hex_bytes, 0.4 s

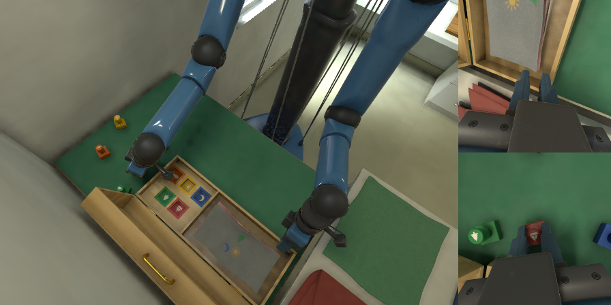R -266 754 326, -41 90 14, 31 0 95, 22. L 196 711 83, -23 93 -29, 59 37 72, 18. Base. Camera 804, 5 89 46, 100 -6 0

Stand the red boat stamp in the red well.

8A87D75AA83D7FD771FF8800800800800800800D01800800800
